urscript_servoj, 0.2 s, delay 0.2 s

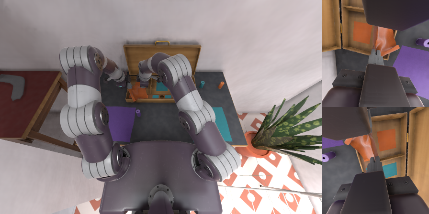R joints -31 63 -16 84 5 30 -64, 551 120 930, 25 20 -95, 97 0 25, 3. L joints 9 34 22 85 30 30 -126, 546 212 928, 24 -21 -95, -97 0 -24, 2. Torso joints 717. Base. Head 0 60. Camera 10 2 1576, 50 0 -87, 0 -100 0
servoj([-0.5450, 1.0934, -0.2730, 1.4704, 0.0861, 0.5289, -1.1181]) # right
rq_move(246) # right
servoj([0.1598, 0.5952, 0.3821, 1.4907, 0.5162, 0.5222, -2.1923]) # left
rq_move(250) # left
set_torso([0.717])
set_base([0.000, 0.000, 0.0000])
set_head([-0.0012, 1.0455])

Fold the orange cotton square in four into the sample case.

servoj([-0.5018, 1.3048, -0.2683, 1.2116, 0.0580, 0.5053, -1.1437]) # right
rq_move(240) # right
servoj([0.1425, 0.8204, 0.3672, 1.2625, 0.5796, 0.4706, -2.2470]) # left
rq_move(255) # left
set_base([0.000, 0.000, -0.0003])
set_head([-0.0021, 1.0436])
